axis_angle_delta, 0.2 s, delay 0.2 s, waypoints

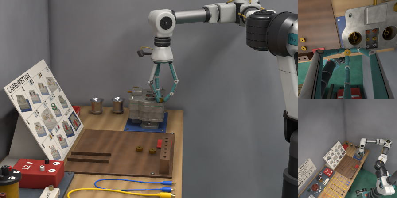R 176 -572 120, 0 1 -100, -95 -31 0, 18, tips 0 -16 199, 13 8 200, -13 7 199. Base. Camera 1109 966 644, -48 -83 -28, -87 49 2

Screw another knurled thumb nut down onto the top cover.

position: 0.1 -0.1 0.0; rotation: 0.00 0.00 -1.00 62.1; gripper: 0.3; thumb: 0.0 1.4 -0.4; index: -2.0 -1.4 -0.9; middle: 2.1 -1.0 -0.8
base: 0.0 -0.1 0.0
